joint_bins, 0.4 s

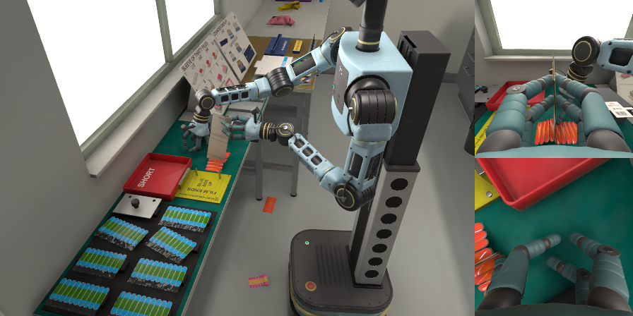R joints 51 6 -40 50 37 -73 63, 635 -94 817, 25 19 -95, 77 -63 8, 12, tips 18 2 126, 19 30 131, -19 -4 121, -19 -83 122. L joints -3 8 -47 114 -63 -39 152, 492 -23 981, 97 -23 -2, -23 -97 1, 0, tips 19 6 130, 19 -5 129, -19 -3 130, -19 8 130. Torso joints 713. Base. Camera 335 1083 1675, 9 -79 -60, -100 -8 -3

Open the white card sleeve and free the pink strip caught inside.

128 128 128 128 128 128 128 26 128 128 128 128 128 128 128 128 128 128 128 128 128 128 128 128 128 128 128 0 128 128 128 128 128 128 128 128 128 128 128 128 128 128 128 128
